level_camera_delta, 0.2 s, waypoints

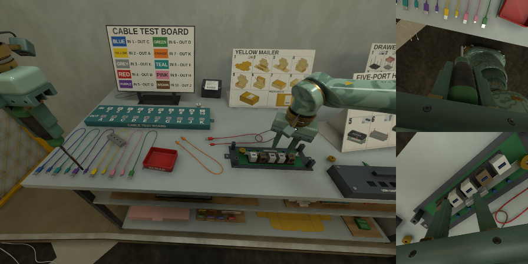R 286 386 339, 1 100 0, -87 1 50, 34. L -307 203 225, 0 100 0, 100 0 -7, 29. Base. Camera 474, 0 68 74, 100 0 0

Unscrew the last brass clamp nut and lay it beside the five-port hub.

R500500499500500500500 L501499499500500500490 B495542500
